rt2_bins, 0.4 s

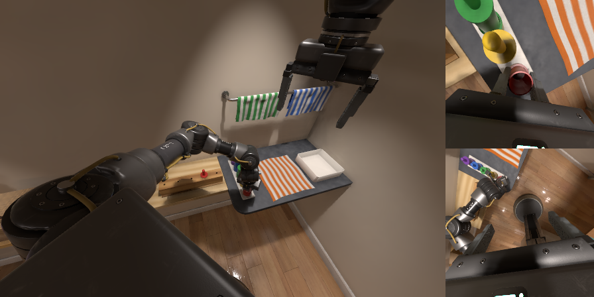R 454 56 618, 0 0 -100, 0 -100 0, 110. L 561 182 73, 30 5 -95, 15 -99 -1, 37. Base. Head 35 44. Camera 118 47 779, 60 41 -69, 57 -82 0

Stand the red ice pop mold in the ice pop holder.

0 128 128 128 128 128 128 0 128 128 123 128 128 128 179 128 128 128 128 128
